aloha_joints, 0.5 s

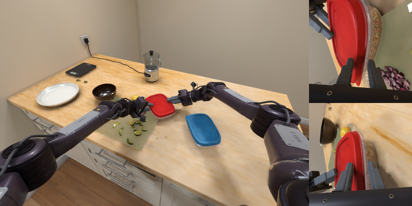R joints 63 51 -73 48 -38 43 -70, 690 -335 57, 53 71 -47, 4 -57 -82, 26. L joints 74 -3 -95 42 -20 11 150, 684 -199 57, 39 -75 -54, -3 57 -82, 26. Torso joints 787. Camera 135 -32 595, 70 -26 -66, -34 -94 0
[1.286, -0.044, -1.660, 0.739, -0.353, 0.185, 2.616, 0.24, 1.103, 0.886, -1.276, 0.836, -0.663, 0.747, -1.217, 0.24, 0.787]

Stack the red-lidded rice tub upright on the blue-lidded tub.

[1.321, 0.005, -1.624, 0.851, -0.398, 0.125, 2.636, 0.21, 1.113, 0.962, -1.241, 0.951, -0.694, 0.702, -1.185, 0.20, 0.787]
